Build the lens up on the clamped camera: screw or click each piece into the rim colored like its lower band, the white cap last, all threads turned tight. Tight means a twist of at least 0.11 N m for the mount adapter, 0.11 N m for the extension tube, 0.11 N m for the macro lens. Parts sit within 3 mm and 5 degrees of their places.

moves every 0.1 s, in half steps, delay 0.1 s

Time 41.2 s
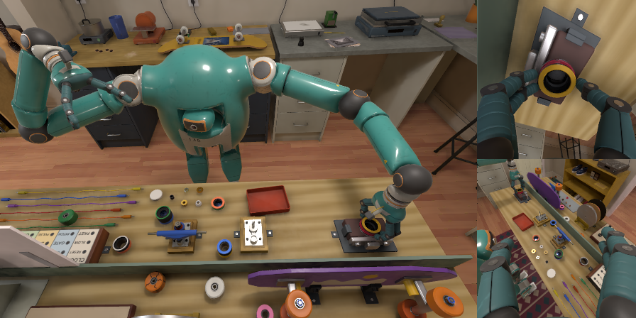C547 R405577376566553447443490418126t500425646i512574647m488574647e327608395 L596662333501600500458501591057t500538646i512464647m488464647e588603407

L499502501500392500500t500501500
L500502500500390500500
L500498500499390499500
L500500500499390499500
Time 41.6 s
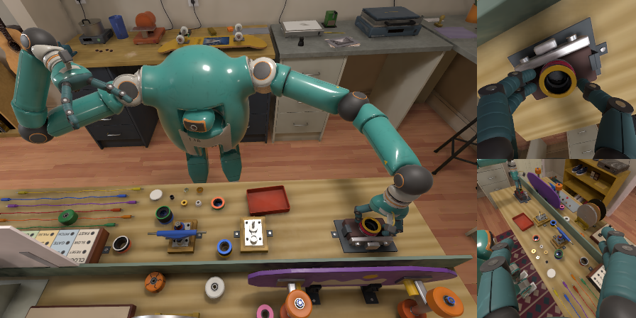C547 R405577376566553447443490418126t500425646i512574647m488574647e327608395 L596662333500600500406500533061t500540645i512462647m488462647e588604407

L500500500499390499500
L500500500500388500500
L500500500500388500500
L500500500500390500500
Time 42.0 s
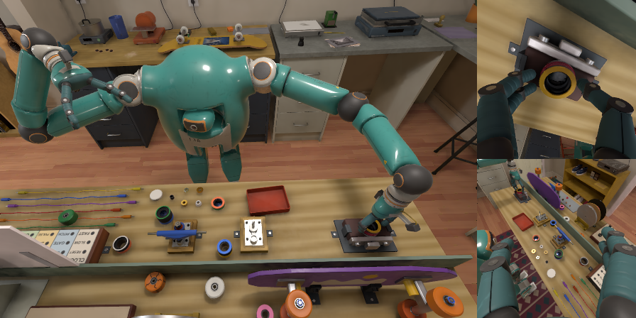C547 R405577376566553447443490418126t500425646i512574647m488574647e327608395 L596662333500600500412500453061t500540645i512462647m488462647e588605407

L500500500499390499500
L500500500499398499500
L500500500500436500500
L499500499500476500500
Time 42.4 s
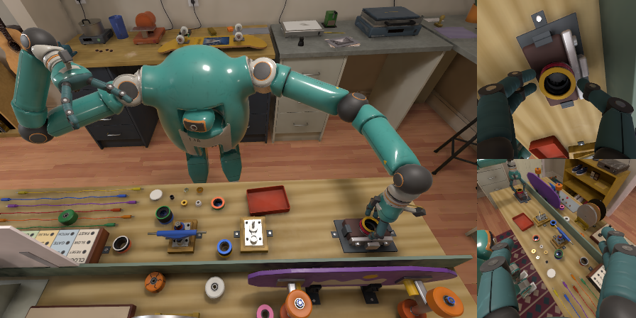C547 R405577376566553447443490418126t500425646i512574647m488574647e327608395 L596662333500600499469500405061t500540645i512462647m488462647e588606408

L499500499
hold
Lt500496500i500504500m500504500
L500500500500502500500t500495500i500505500m500505500
L500500500500506500500t500495500i500505500m500505500
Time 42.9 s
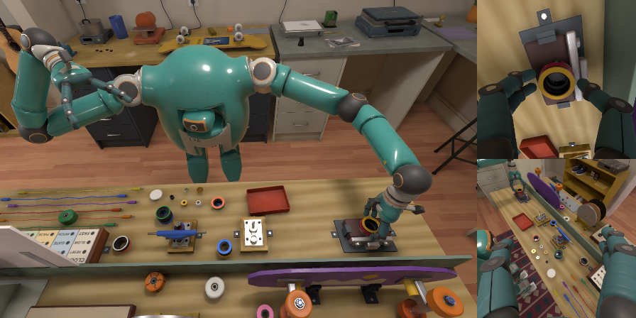C547 R405577376566553447443490418126t500425646i512574647m488574647e327608395 L596662333501600499473500404060t500539646i512462647m488462647e587606407

L500500500500512500500t500495500i500505500m500505500
L500500500500516500500t500495500i500505500m500505500
L500500500501516501500t500501500i500505500m500505500
L500500500501518501500t500501500i500505500m500500499
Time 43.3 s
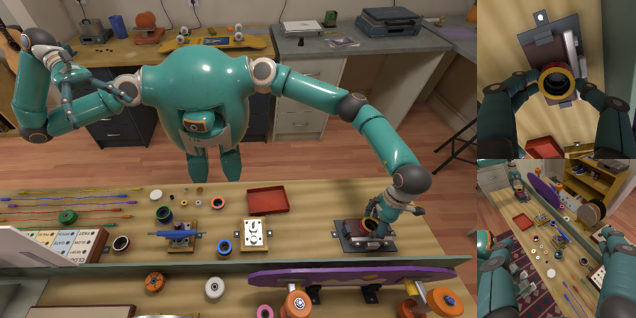C547 R405577376566553447443490418126t500425646i512574647m488574647e327608395 L596662333501600499466500406049t500535646i512468647m488468647e587606407

L500500500500538500500t500496499i500502499m500502499
L500500500500562500500t500488498i500505499m500507499
L500500500500572500500t500481496i500510498m500512498
L500500500500572500500t500481495i500512497m500513497
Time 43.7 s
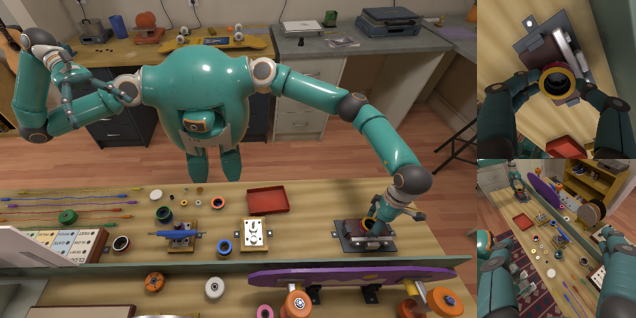C547 R405577376566553447443490418126t500425646i512574647m488574647e327608395 L596662333500600500440500420048t500535646i512470646m488469646e587605407

L501500501500574500500i500513497
L501500501500570500500m500513497
L500500500500494500500
hold
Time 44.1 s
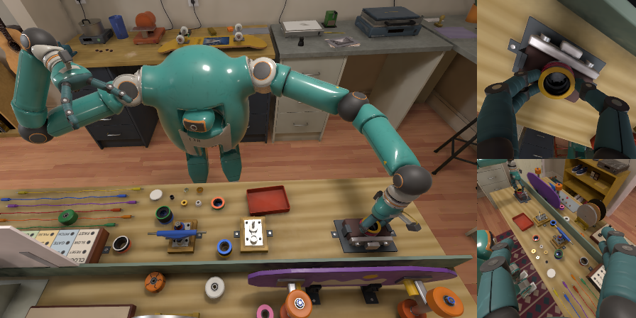C547 R405577376566553447443490418126t500425646i512574647m488574647e327608395 L596662332501600499408500462046t500533645i512470646m488469646e588605407

hold
hold
hold
L500500503500518500500
L500500503500536500500
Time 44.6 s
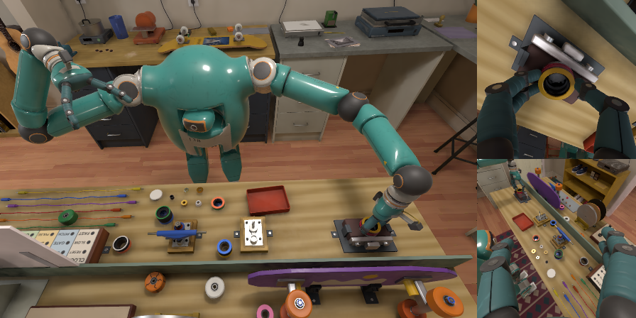C547 R405577375566553447443490418126t500425646i512574647m488574647e327608395 L596662332501600499414500449046t500533645i512471646m488469646e587605407

L500500503501528501500t500483496i500511498m500512498
hold
hold
Lt500484497i500510498
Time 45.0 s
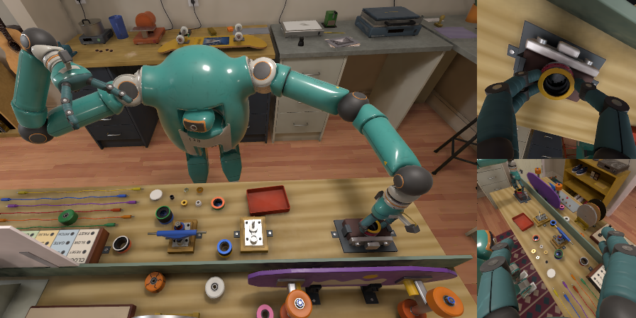C547 R405577375566553447443490418126t500425646i512574647m488574647e327608395 L596662332500600499406500465046t500533645i512471646m488469646e587604407

Lt500488497i500508498m500509498
L500500503500502500500t500496499i500503499m500503499
L500498503500504500500t500501500i500499500m500499500
L500492503t500502500i500498500m500498500
L498482504t500502500i500497500m500496500
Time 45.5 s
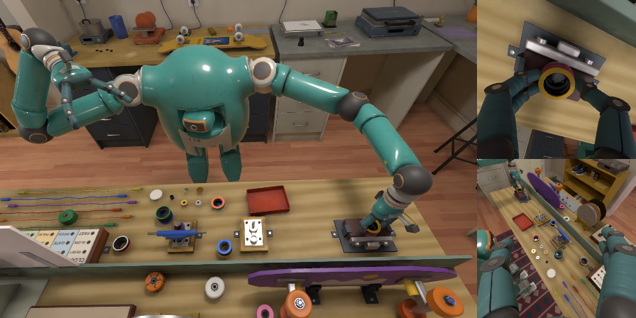C547 R405577375566553447443490418126t500425646i512574647m488574647e327608395 L596662332500600499406500466049t500535645i512470646m488468646e587604407

L494460500t500503500i500496500m500495500
L483444497t500510500i500487500m500490500
L445442494490496498500t500508500i500489500m500491500
L405448490477492499500
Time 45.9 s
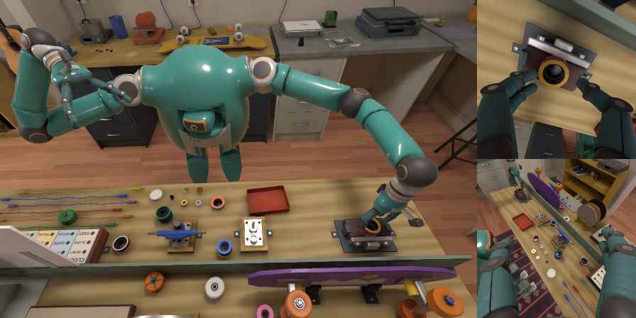C547 R405577376566553447443490418126t500425646i512574647m488574647e327608395 L593652332501600498406500466063t500542646i512462647m488461646e588601407

L389460490462486500500
L384468491449482504500
L383474492444482514500
L381478491444484522500
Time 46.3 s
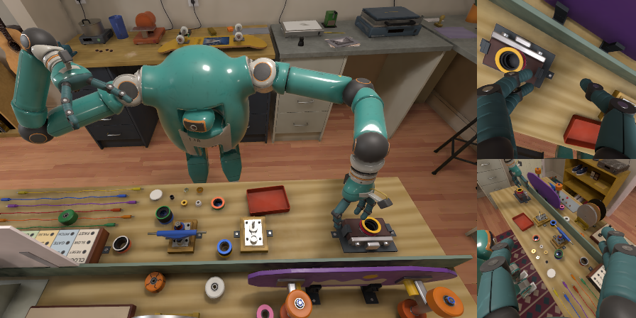C547 R405577376566553447443490418126t500425646i512574647m488574647e327608395 L569644330501595467410487458070t500545645i512457646m488457646e592598417

L380480489457486527500
L379482488474488530500
L377486484489488532500
L377488484502488531500
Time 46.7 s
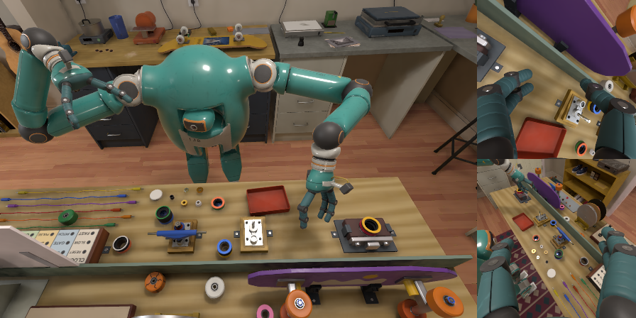C547 R405577376566553447443490418126t500425646i512574647m488574647e327608395 L542639327488581443421458456071t500545645i512457646m488457646e594601421

L377492484513490526500
L376496482522488520500
L377502481536486512500
L377508481548486501500
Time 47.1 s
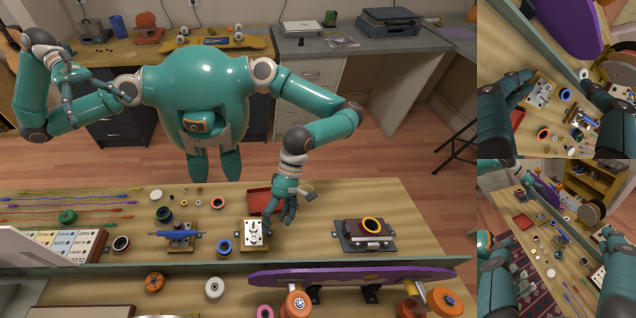C547 R405577376566553447443490418126t500425646i512574647m488574647e327608395 L515638323478585452434451443071t500545645i512457646m488457646e584610402

L380522481556484489500
L385540482556482480500
L400564487545484477500
L418582489532486478500
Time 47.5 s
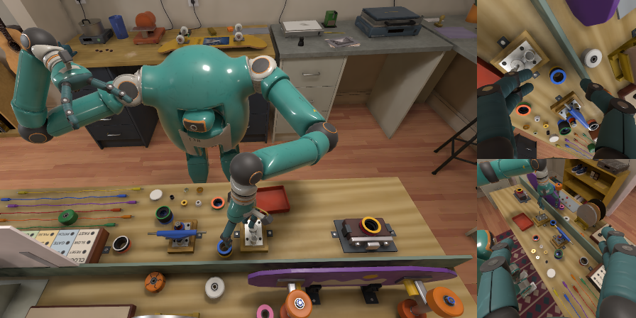C547 R405577375566553447443490418126t500425646i512574647m488574647e327608395 L490644320491599487440484422071t500545645i512457646m488457646e555608375

L446582493519492485500
L469566496507496493500
L487538498
L496514498
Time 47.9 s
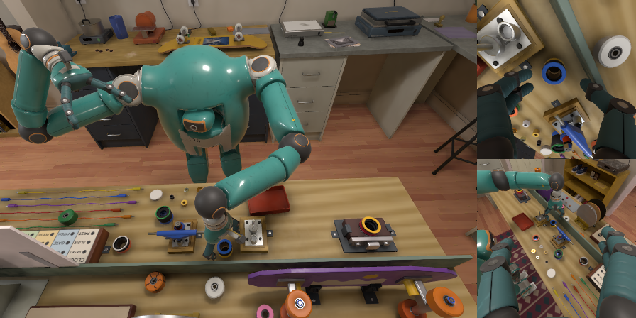C547 R405577375566553447443490418126t500425646i512574647m488574647e327608395 L479660319501600500444501417071t500545645i512457646m488457646e535611368

hold
L500500500
L501502501t500496500i500504500m500504500
L500512506501500501500t500495500i500505500m500505500
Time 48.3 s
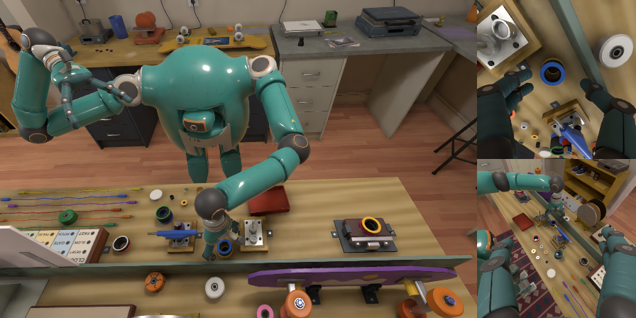C547 R405577376566553447443490418126t500425646i512574647m488574647e327608395 L479661319501600499444500417071t500545645i512457646m488457646e535612368

L500526508t500495500i500505500m500505500
L498538510t500495500i500505500m500505500
L498540507t500495500i500505500m500505500
L500534503t500495500i500505500m500505500
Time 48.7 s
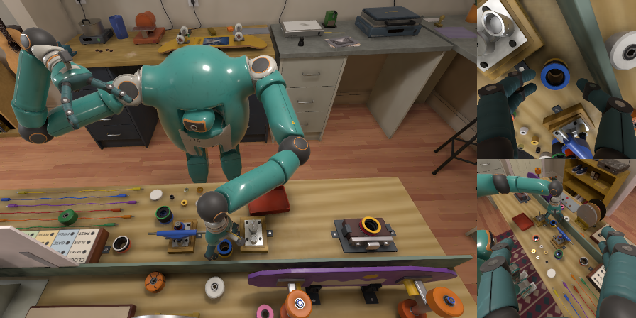C547 R405577376566553447443490418126t500425646i512574647m488574647e327608395 L479667321500600500444500417059t500539646i512462646m488463646e535615369

L501524501t500495500i500505500m500505500
L500512500t500495500i500505500m500505500
L500504500500498500500t500495500i500505500m500505500
L500500500500496500500t500495500i500505500m500505500
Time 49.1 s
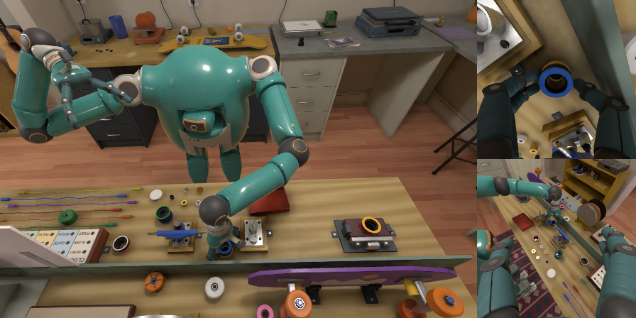C547 R405577376566553447443490418126t500425646i512574647m488574647e327608395 L479672321500600500444500417048t500533646i512468647m488468646e535618370

L500500500t500495500i500505500m500505500
L500500500500498500500t500495500i500501500m500505500
L500500500500496500500t500500499m500505500
Lt500499500m500499500
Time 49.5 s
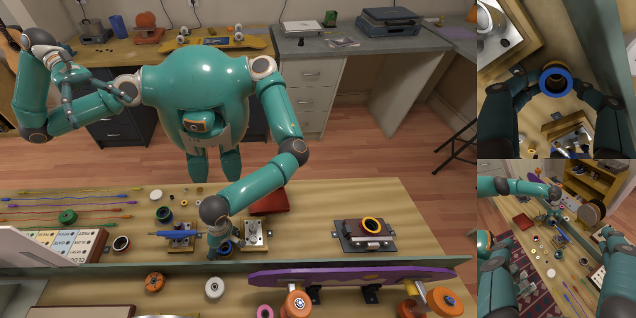C547 R405577376566553447443490418126t500425646i512574647m488574647e327608395 L479672321500600500446500416041t500529646i512470647m488473647e535618370

Lt500493498i500506499m500504499
Lt500485497i500511498m500508498
Lt500481495i500514497m500512497
L500496500t500483495m500512497
L503470500t500483495i500515497m500513497
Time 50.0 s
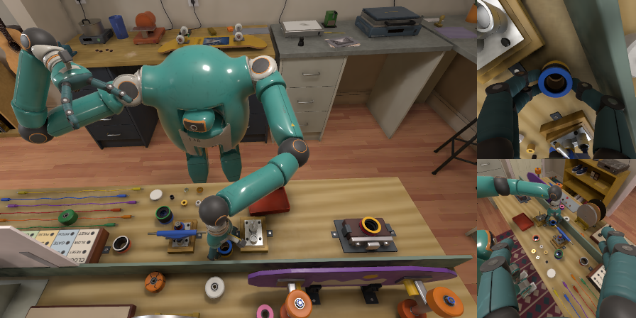C547 R405577376566553447443490418126t500425646i512574647m488574647e327608395 L479672321500600500447500415038t500527645i512470647m488474646e535618370

L510440499499496501500i500515496
L528414501491480508500e542476504
L547402506487462515500
L562408508481444523500
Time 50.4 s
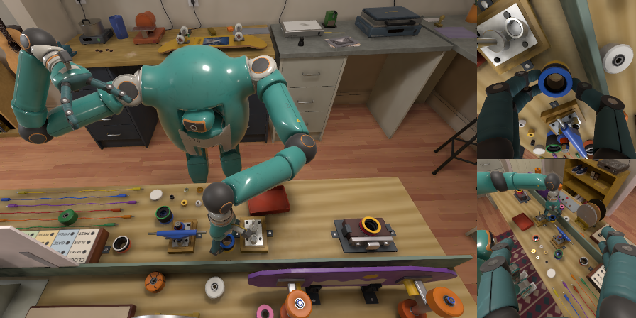C547 R405577375567553447443490418126t500425646i512574647m488574647e327608395 L483657321496600495456494411038t500527645i512471647m488474646e540614370

L569420506475432532500
L579442508472426537500
L589460510472426540500
L597474510476426542500e595538598
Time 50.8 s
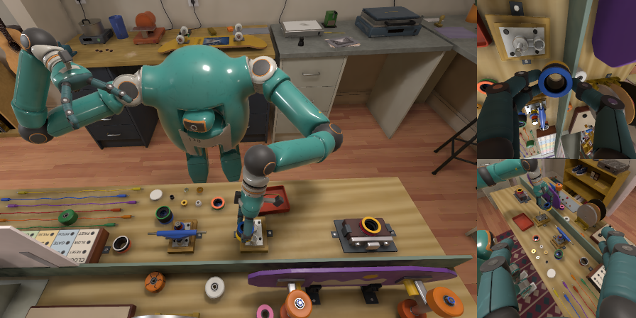C547 R405577376567553447443490418126t500425646i512574647m488574647e327608395 L499642322480593470509471405037t500527645i512471647m488474646e562614381

L600484510482426542500
L604492509489426538500
L607498509498426535500
L607502509505426534500
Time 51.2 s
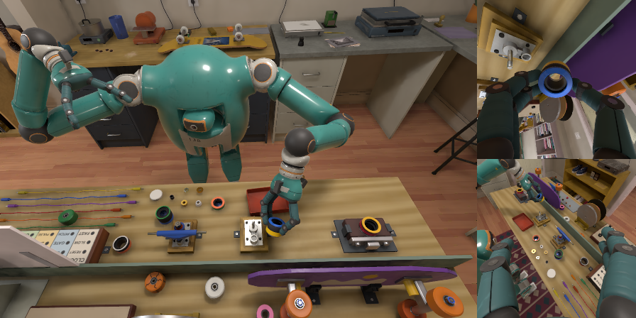C547 R405577376567553447443490418126t500425646i512574647m488574647e327608395 L521638324477581447566473430037t500527645i512471647m488474646e580621402

L609504507509426533500
L609504507513424532500
L609506507516424532500
L607506506525426529500
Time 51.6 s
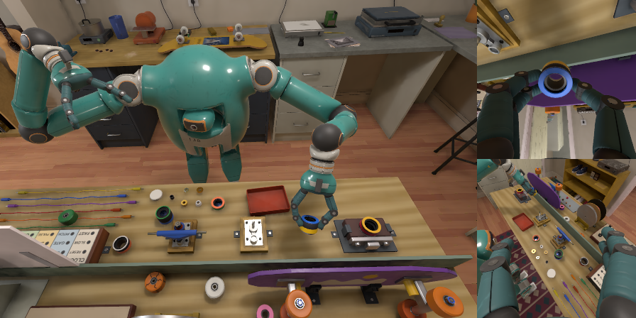C547 R405577376566553447443490418126t500425646i512574647m488574647e327608395 L545639325488581443597498476037t500527645i512471647m488474646e587623416

L603508504533426526500
L599506503539426521500
L596508503545426518500
L596508503548426516500e490450449
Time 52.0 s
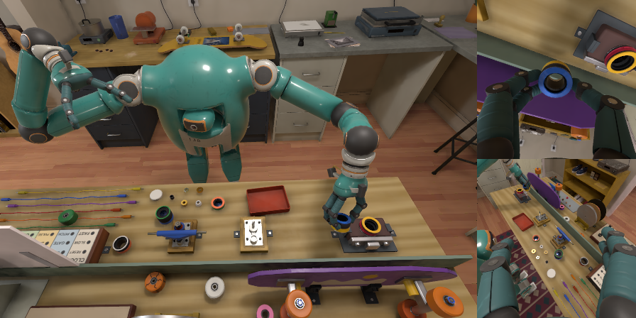C547 R405577376566553447443490418126t500425646i512574647m488574647e327608395 L568641327499593462593515534037t500527645i512471647m488474646e588620415

L598512501546428514500e492436450
L605512503538434508500e487444454
L606518505530444505500e483454458
L589524507518464502500e487468468
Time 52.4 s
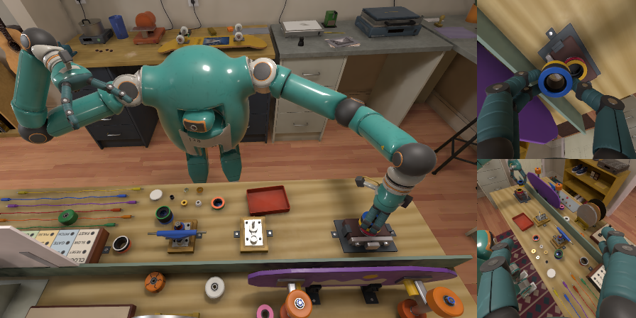C547 R405577376566553447443490418126t500425646i512574647m488574647e327608395 L590644328500600493562505578037t500527645i512471647m488474646e585608405

L568528505508484500500
L538520503503494500500
hold
L500502500
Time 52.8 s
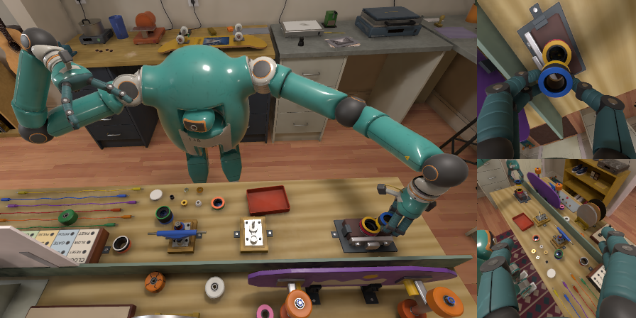C547 R405577376566553447443490418126t500425646i512574647m488574647e327608395 L603648329499600500551500586037t500527645i512471647m488474646e583604400

hold
hold
L491504505500502497500
L478508512
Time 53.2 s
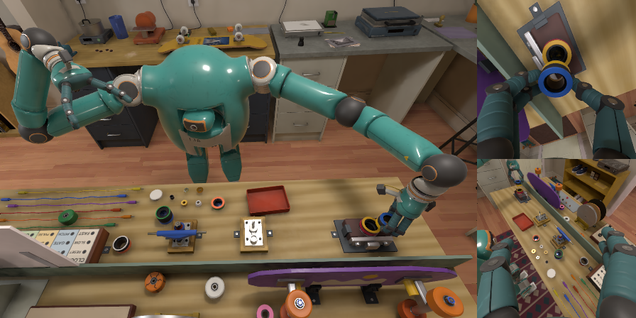C547 R405577376566553447443490418126t500425646i512574647m488574647e327608395 L602649329500600500551500586037t500527645i512471647m488474646e583604400

L476514515499500499500
L478516515
L487518510
L494518503
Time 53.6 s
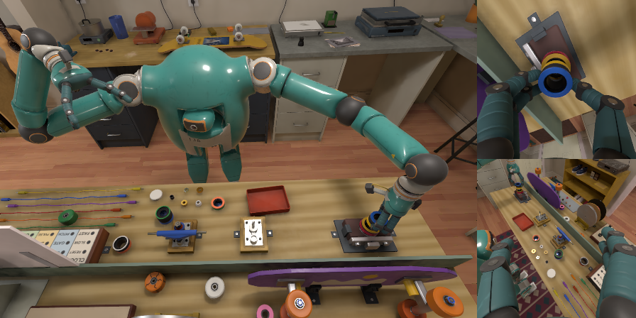C547 R405577376566553447443490418126t500425646i512574647m488574647e327608395 L598652332501600499552500586037t500527645i512471647m488474646e586607405

L497516500
L500514500
L500508500
hold
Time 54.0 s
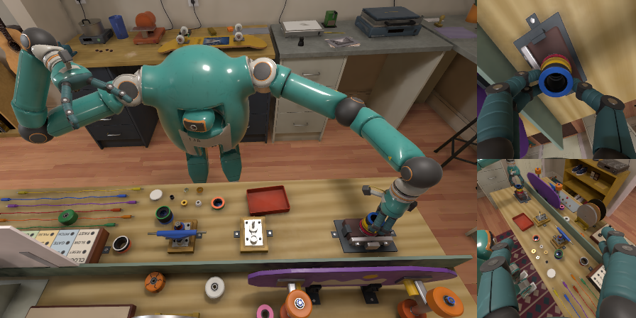C547 R405577376566553447443490418126t500425646i512574647m488574647e327608395 L597654332501600499552500586037t500528646i512471646m488475646e586608406

hold
L501506499503514500500
L500506497503532500500
L500504497500562500500
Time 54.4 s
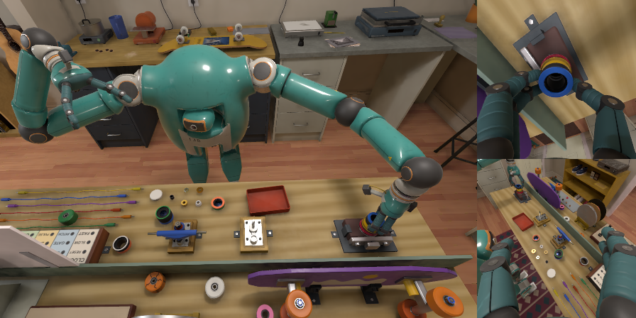C547 R405577376566553447443490418126t500425646i512574647m488574647e327608395 L597655332500600500558500582037t500528646i512471646m488476646e586608406

L499504499500592500500
L499506499503604500500
L499506499503608500500
L499504499501608501500
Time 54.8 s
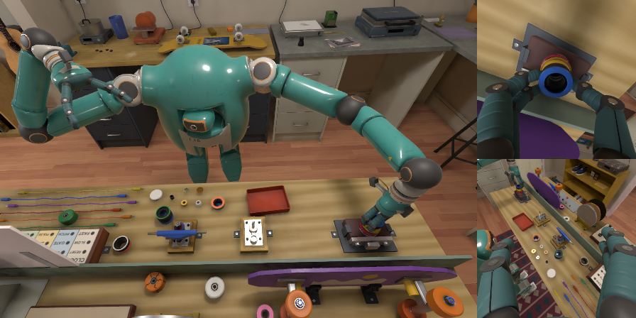C547 R405577376566553447443490418126t500425646i512574647m488574647e327608395 L597655332500600500596500529037t500528646i512471646m488475646e586607405

L497504500500608500500
L499506501501608499500
L499506501503606500500
L500504503501606501500
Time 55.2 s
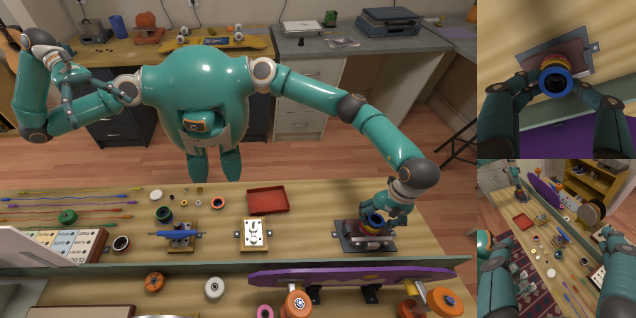C547 R405577376566553447443490418126t500425646i512574647m488574647e327608395 L596655332501600500587499451037t500528646i512471646m488475646e587605406

L500504503500606500500
L501506504500608500500
L503504503501608499500
L503504503501608499500
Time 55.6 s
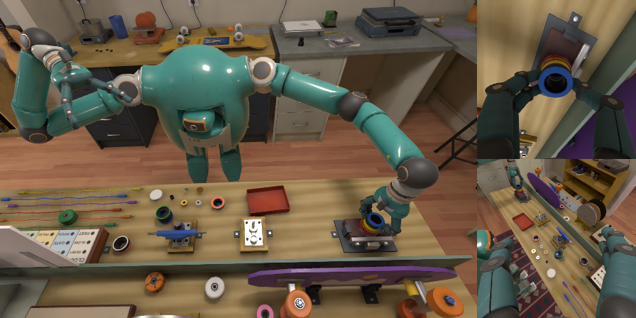C547 R405577376566553447443490418126t500425646i512574647m488574647e327608395 L595655332500600500526500403037t500528646i512471646m488475646e587604406

L504504504500608500500
L506504503501608501500
L506504503501608501500
L507504502500608500500
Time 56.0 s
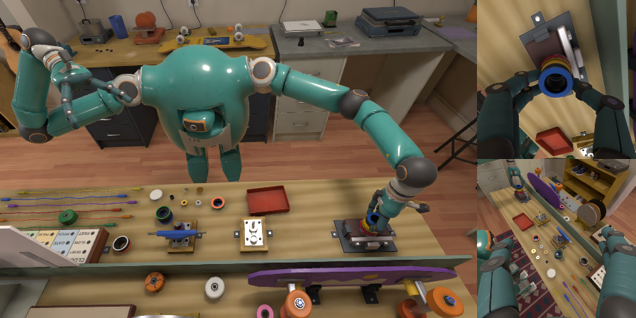C547 R405577376566553447443490418126t500425646i512574647m488574647e327608395 L595655333500600500449500414037t500528646i512471646m488475646e588603407

L507504502500608500500
L508504500500608500500
L508504500500608500500
L508504500500606500500
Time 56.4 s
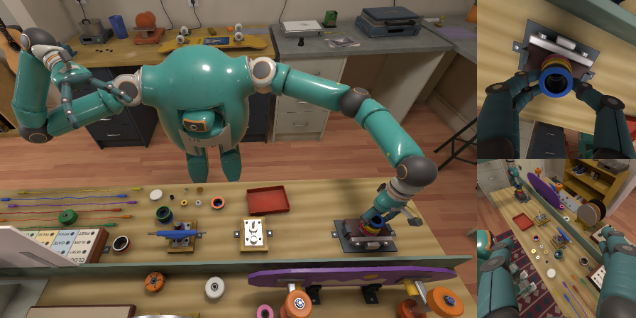C547 R405577376566553447443490418126t500425646i512574647m488574647e327608395 L595655334500600500403500477037t500528646i512471646m488475646e588602408

L509504497500606500500
L509504497500608500500
L507504496500600500500
L504504496500562500500
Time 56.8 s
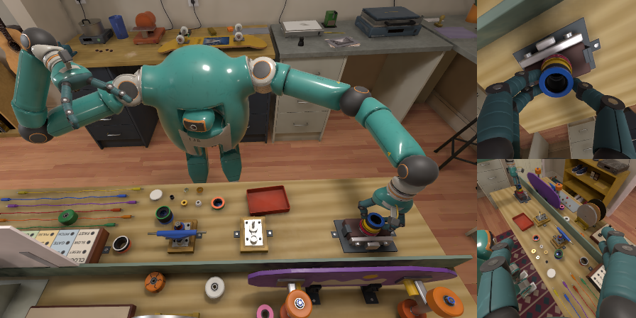C547 R405577376566553447443490418126t500425646i512574647m488574647e327608395 L596655334501600499415501553037t500528646i512472646m488476646e589601408

L503504497500524500500
L503504497
hold
Lt500487496i500510498m500507498
L502504496t500495499i500503500m500503500
L500504494500498500500t500501500i500499500m500499500
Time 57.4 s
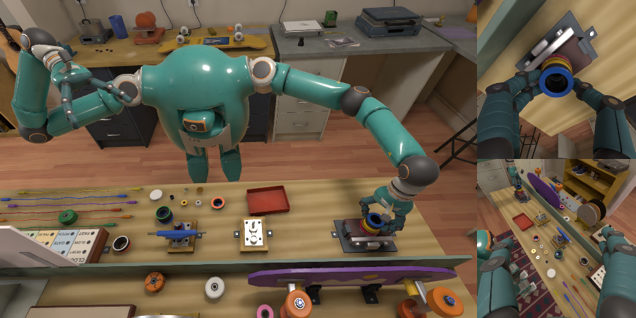C547 R405577376566553447443490418126t500425646i512574647m488574647e327608395 L597655334501600499426501568038t500529646i512472646m488476646e589600408

L499504493500496500500t500502500i500498500m500498500
L499502493500494500500t500502500i500496500m500496500
L499498496500488500500t500503500i500495500m500496500
L499496499500476500500t500505499i500495500m500491500
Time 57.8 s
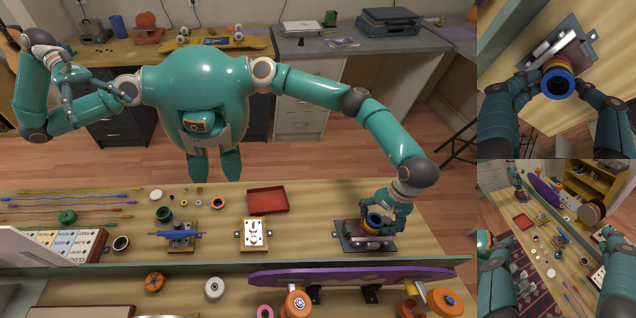C547 R405577376566553447443490418126t500425646i512574647m488574647e327608395 L596655333500600500424501565045t500533646i512469646m488473646e588601407

L500498500500444500500e497508497
L500500500500412500500
L500502500499396499500t500501500m500498500
L500502500500392497500t500499500
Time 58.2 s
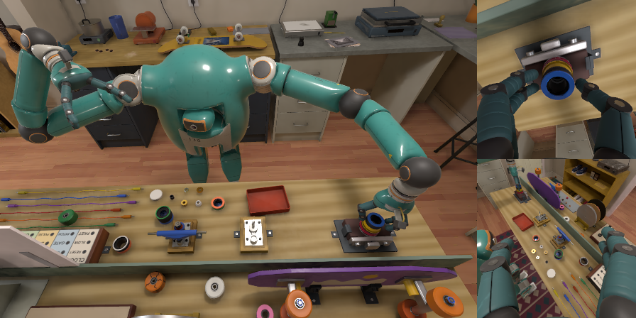C547 R405577376566553447443490418126t500425646i512574647m488574647e327608395 L596655333500600500402500521055t500537645i512465646m488465646e588602407

L500500500500392500500
L500500500500390500500
L501500501499392499500
L500500500499392499500
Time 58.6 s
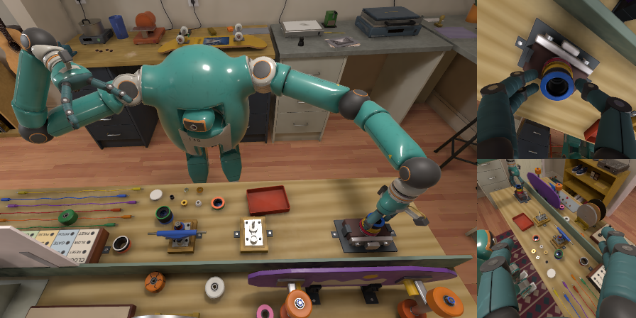C547 R405577376566553447443490418126t500425646i512574647m488574647e327608395 L596655333500600500418500443054t500536645i512465646m488465646e587602407

L500500500499392499500
L500502500500392500500
L500500500500392500500
L500500500500392500500
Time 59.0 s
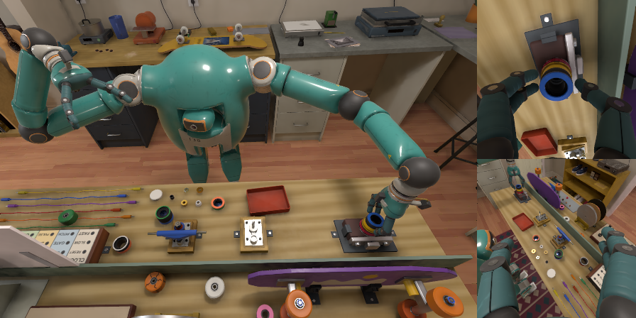C547 R405577376566553447443490418126t500425646i512574647m488574647e327608395 L596655333501600500485500401054t500536645i512465646m488465646e587603407

L500500500499392499500e499512499
L500502500499392499500
L499502499500392500500
L500498500500392500500
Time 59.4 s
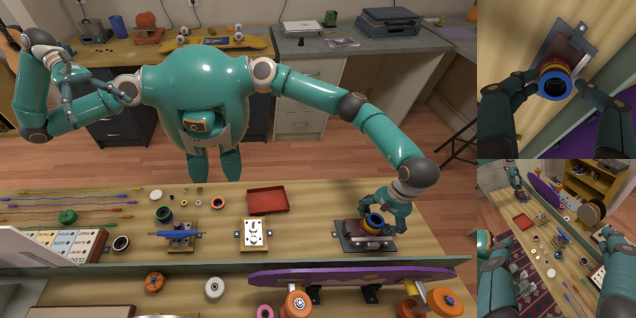C547 R405577376566553447443490418126t500425646i512574647m488574647e327608395 L596655333501600499561499421054t500536645i512465646m488465646e587605407

L500500500499392499500
L500500500499392499500
L500500500500392500500
L500500500500392500500
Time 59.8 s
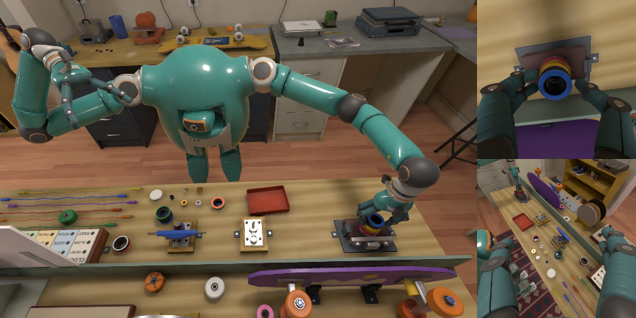C547 R405577376566553447443490418126t500425646i512574647m488574647e327608395 L596655332501600499600499491054t500536645i512465646m488465646e587606407

L499502501500392500500
L499500501499392499500
L500500500499392499500
L500500500500400500500e495514494
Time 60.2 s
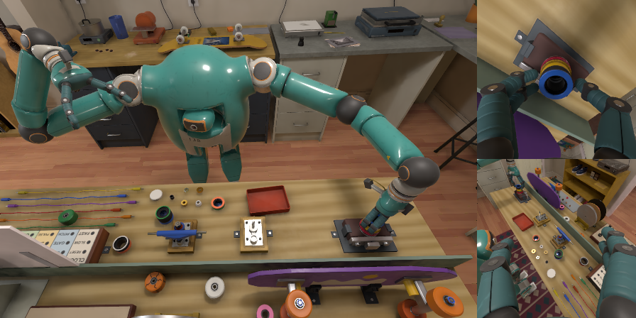C547 R405577376566553447443490418126t500425646i512574647m488574647e327608395 L596655333501600499575500566054t500536645i512465646m488465646e587607407

L500500500500436500500
L500502500500476500500
hold
hold
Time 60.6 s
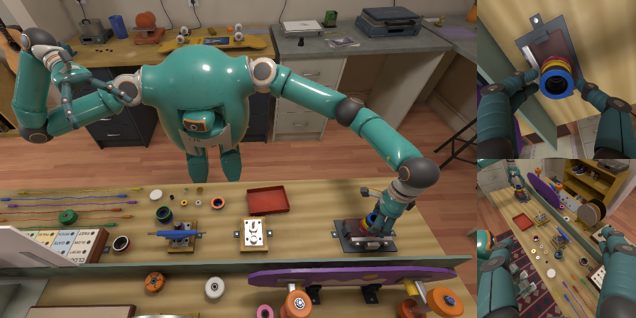C547 R405577376566553447443490418126t500425646i512574647m488574647e327608395 L596655333501600500545500590054t500536645i512465646m488465646e586609406

L500500500500502500500t500496500i500504500m500504500
L500500500500506500500t500495500i500505500m500505500
L500500500500512500500
L500500500500522500500t500495500i500505500m500505500
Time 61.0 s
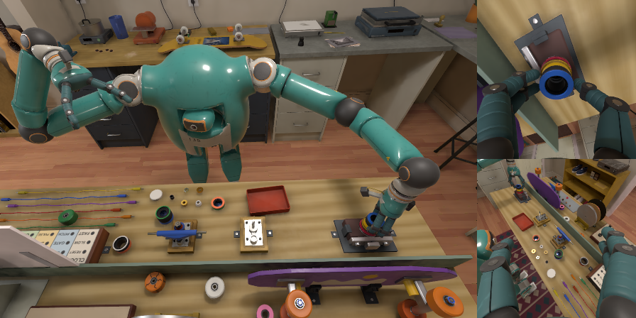C547 R405577376566553447443490418126t500425646i512574647m488574647e327608395 L596655333501600500547500588047t500533645i512469646m488469646e586609406

L500500500500556500500t500496500i500504500m500505500
L500500500501590501500t500496500i500505500m500505500
L500498500501606501500t500499500i500501500m500500501
L500500500500610500500t500494499i500505499m500504499
